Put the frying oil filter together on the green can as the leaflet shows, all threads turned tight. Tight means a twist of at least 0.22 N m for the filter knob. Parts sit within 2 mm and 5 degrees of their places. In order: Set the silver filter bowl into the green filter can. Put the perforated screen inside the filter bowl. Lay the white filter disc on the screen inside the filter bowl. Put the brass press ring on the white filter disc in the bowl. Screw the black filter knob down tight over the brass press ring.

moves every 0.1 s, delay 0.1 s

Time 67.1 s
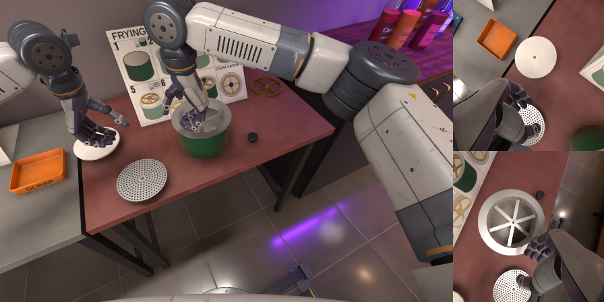C551 R467587346441580495579559514037t515521625i521573625m504573625r488574621l472575609e553548321 L428598344558581512580441510037t515479625i521427625m504427625r488426622l472425609e369559280 E500551

R474530472501494497500 L494523467500494503500
R483543483501495498500 L494522469500495502500
R490544490501495499500 L496517475500496502500
R493538493500496499500 L498514480499496502500
R495526495500497499500 L498510485
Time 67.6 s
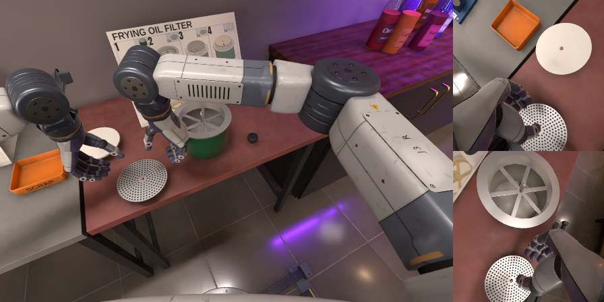C551 R456606335445583490580556524038t515520624i521573625m504573625r488574621l472575609e543554320 L425610329553583518581445518038t515479625i521427625m504426625r488426622l472425609e363560267 E500551

R497517497 L498507489500498501500
R499509498
R500503500500500499500 L500501499
hold
L500500500
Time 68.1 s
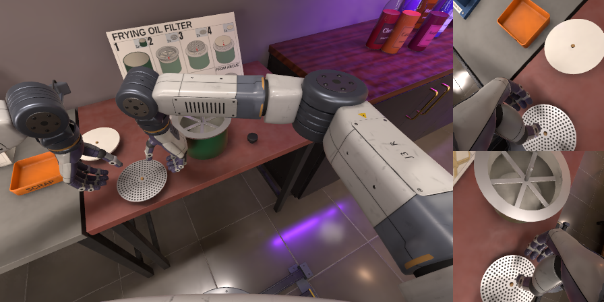C551 R455612334447584489580554525038t515520624i521573625m504573625r488574621l472575609e541558320 L424612325551584519582446520038t515479624i521427625m504426625r488426622l472425609e362560264 E500551

R500501499 L500501499
R500505496501500501500 L501506497
R500511494 L502512496500501500500
R499517496 L502517497
R498520499e498508499 L502519499
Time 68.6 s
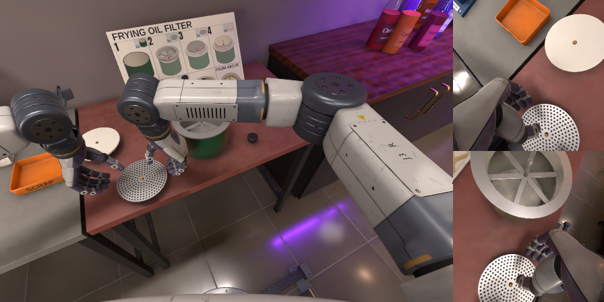C551 R455615332446583490580555526038t515520624i521573625m504573625r488574621l472575609e541559320 L425615324551584519582446519038t515479625i521427625m504426625r488426622l472425609e362561264 E500551

R498520500e498507499 L501520500
R499517500 L501517500
R498511499 L502512500
R497506498e497510498 L504507501
R495503498 L506502502
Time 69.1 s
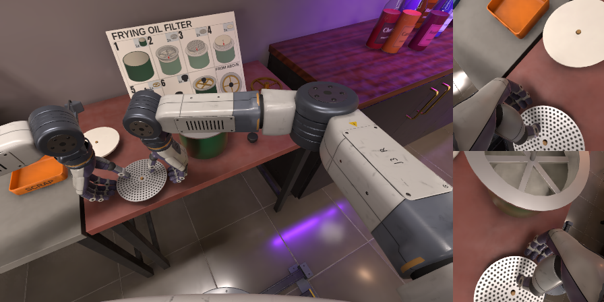C551 R454623332446583490580555526038t515520624i521573625m504573625r488574621l472575609e540563319 L426624324551584519582446519038t515479624i521427625m504426625r488426622l472425609e362563264 E500551

R493501498 L507500502
R493500498 L506499502
R495499499 L504499501
R498498499 L502498501
R500496500 L501496500
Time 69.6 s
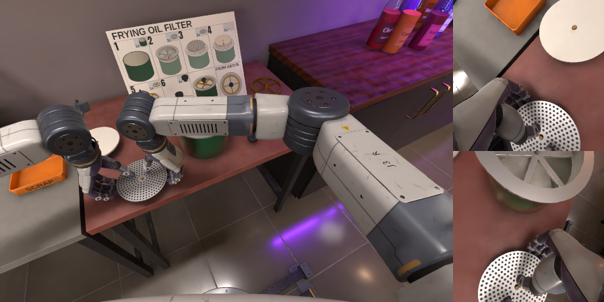C551 R451624331446584490580555525038t515520624i521573625m504573625r488574621l472575609e537565319 L428624325551584519582446519038t515479625i521427625m504426625r488426622l472425609e364565267 E500551

R500492500 L501492500
R500487500 L501487500
R502481501 L502481502
R505475504500501500500 L505476505500501500500
R509467508500502500500 L508468510500502500500e505490515
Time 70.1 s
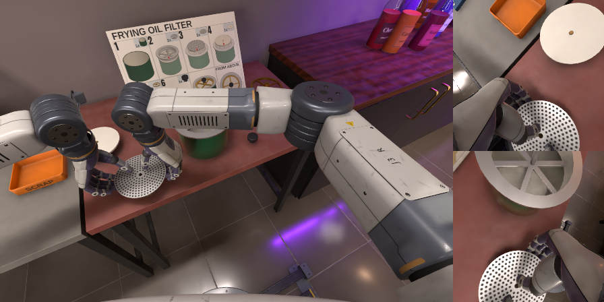C551 R451617332446583490580555525038t515520624i521573625m504573625r488574621l472575609e538562319 L429617325551584519582446519038t515479625i521426625m504426625r488426622l472425609e364563268 E500551

R513460511500503500500e510472505 L511460514499503500500e508491521
R515456513500503500500e512460504 L514455516499504500500i501501501e510490525
R517456515500503500500e515457501 L517457518500504500500i501500500
R523463521500504500500 L523464525500504500500e520491536
R529473527500504500500 L529473531500504499500e525484539
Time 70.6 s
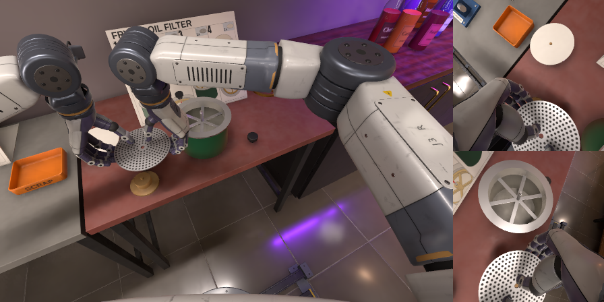C551 R459595338445583493581555521038t515520624i521573625m504573625r488574621l472575609e543546321 L436595333552584515583446515038t515479624i521426626m504426625r488426622l472425609e369558279 E500551

R534485533499504500500 L534485536500504500500i499500500e528476539
R536495535499503500500 L536496538500503500500e531484538
R537499535500503500500 L536499539501503500500e535493536
R536501535500504500500 L536500538501503500500i500501500e537499534
R535501534500504500500 L535500537501503500500e537499530
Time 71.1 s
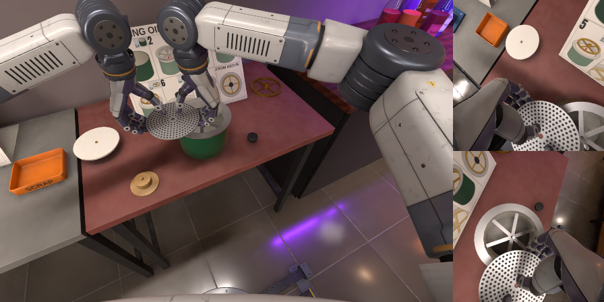C551 R477590356445583496582555515038t515520624i521573625m504573625r488574621l472575609e556542321 L455590352553584511583446509038t515480625i521426625m504426626r488426622l472425609e384551299 E500551

R533501532501503500500 L533501534500503500500e536498525
R527504526501502499500 L526505527e529500519
R519509518500502499500 L518509520501501500500e521503513
R509513509 L509513511501501500500e511505506
R503513504 L503513504
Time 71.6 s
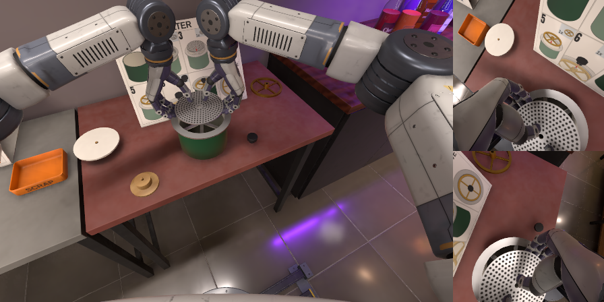C551 R491593369445584499583555511038t515520624i521573625m504573625r488574621l472575609e564543320 L468593367553584509584446506038t515480625i521427625m504426626r488426622l472425609e401551312 E500551

R500508501 L500508500
L500502499
hold
hold
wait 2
R499502501499500501500 L499502501499500500500
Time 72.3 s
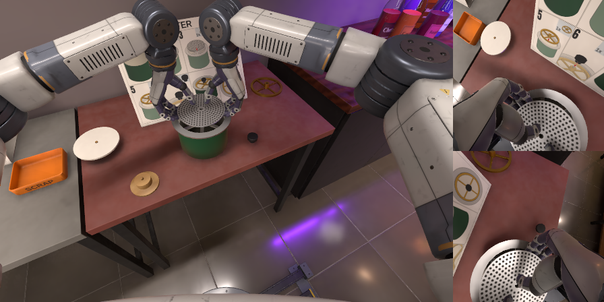C551 R492596370445584499583554511038t515520624i521573625m504573625r488574621l472575609e564545321 L469596367554584509584446505038t515480625i521426625m504426626r488426622l472425609e402553312 E500551

R499504502497500502500 L499503502497500501500
R499504501 L500504502
R500503501 L500503501
R500503500r500499500 L500503499
R500503499 L500502499
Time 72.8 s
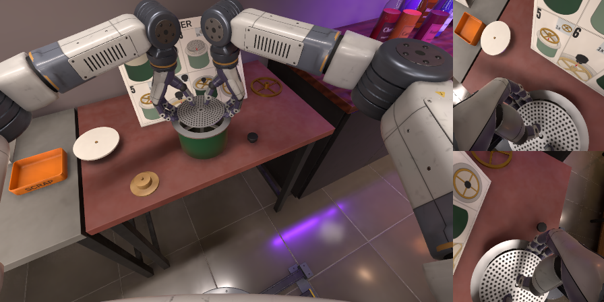C551 R491597370444583497582556510038t515520624i521573625m504573625r488574621l472575609e564547321 L469597368553585507584447507038t515480625i521426625m504426626r488426622l472425609e403553313 E500551

hold
hold
hold
L499500500
R501500501m500501500 L498500500
R503500501 L497500500
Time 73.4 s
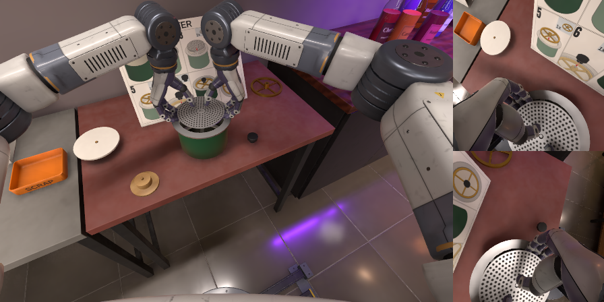C551 R491598370444583497582556510038t515520624i521573625m504573625r488574622l472575609e564547321 L468598368553585507584447507038t515480625i521427625m504426626r488426622l472425609e403554313 E500551

R504500501 L497499500
R504500500m500501500 L497499499
R504500500 L496499499
R505500500 L495500500
R505499501m500501500 L494500500
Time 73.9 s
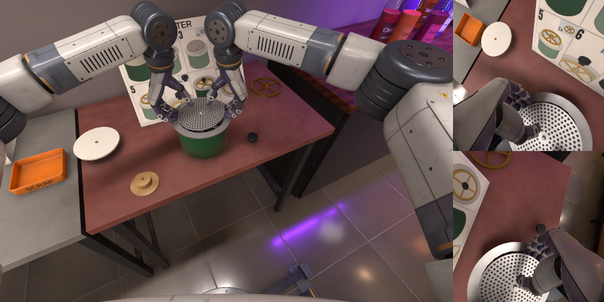C551 R493598370444583497582556510038t515520624i521573625m504573625r488573622l472575609e565547321 L467598368553585507584447507038t515480625i521427625m504426626r488426622l472425609e402554312 E500551

R506498501r500501500 L494498500
R506495501 L494495499
R506490500 L494490499
R506485500m500499500 L494486499
R505480500 L495480499
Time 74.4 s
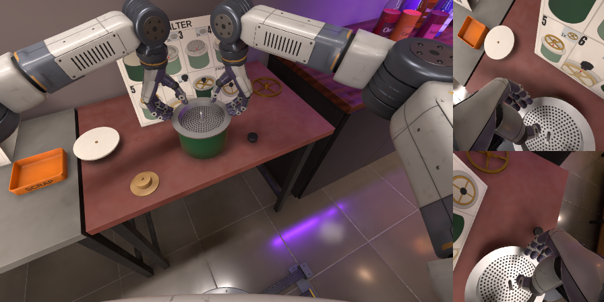C551 R496595371444583497582556510039t515520624i521573625m504574625r488574622l472575609e568546320 L463595367553585507584447507038t515480625i521427625m504426626r488426622l472425609e400553311 E500551

R504476500 L496476499e499481499
R503477500 L497477500e500476499
R502483500 L498482500e499482498
R501491501 L499491500
R500497501
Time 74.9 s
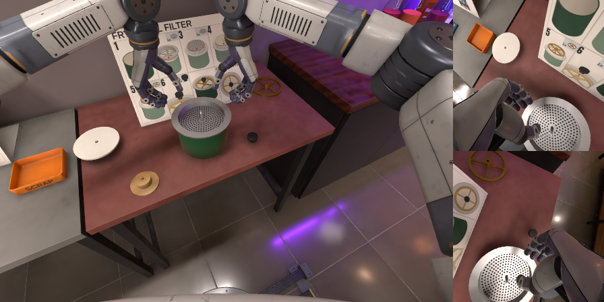C551 R498584371444583497582556510038t515520624i521573625m504573625r488574622l472575609e569541320 L462584367553585507584447507038t515480625i521427625m504426626r488426622l472425609e399545310 E500551

hold
L500500500
B500501501
B497507506
R499500500 B490519517
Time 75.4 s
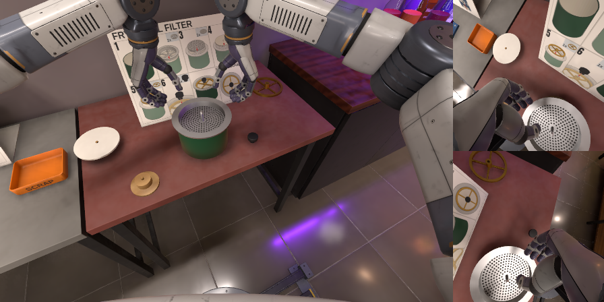C551 R498584371444583497582556510038t515520624i521573625m504573625r488574622l472575609e569541319 L461584367553585507584447507038t515480625i521427625m504426626r488426622l472425609e399544310 E500551

B483534528
B480545537
B478552543
B478553544
B482549539
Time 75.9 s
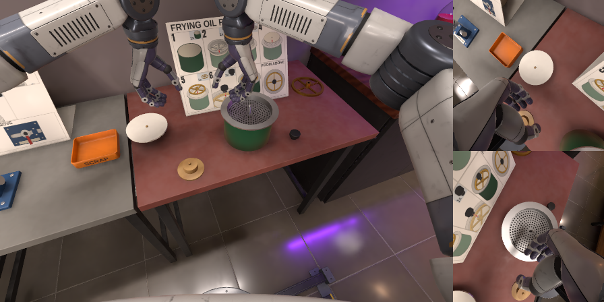C551 R498584371444583497582556510038t515520624i521573625m504573625r488574622l472575609e574541319 L462584367553584507584447507038t515480625i521427625m504426626r488426622l472425609e404544312 E500551

B487541532
B492527522
B497513511
hold
hold
